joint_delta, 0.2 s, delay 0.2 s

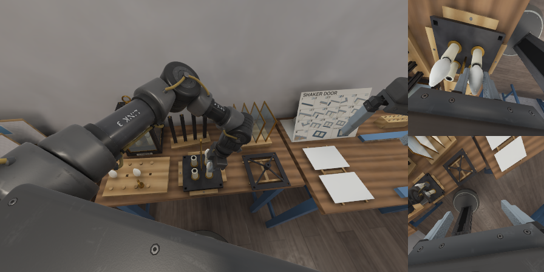R joints -33 140 53 121 -72 37 163, 427 -308 506, 0 0 -100, 0 -100 0, 110. L joints 88 -10 -126 82 -72 10 -70, 443 71 132, -12 31 -94, -94 -33 1, 30. Torso joints 934. Base. Head 14 52. Camera 123 19 773, 60 15 -79, 25 -97 0

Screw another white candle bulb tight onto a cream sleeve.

R501502500496499503497500 L530486462661533299131495 T498 B500500500
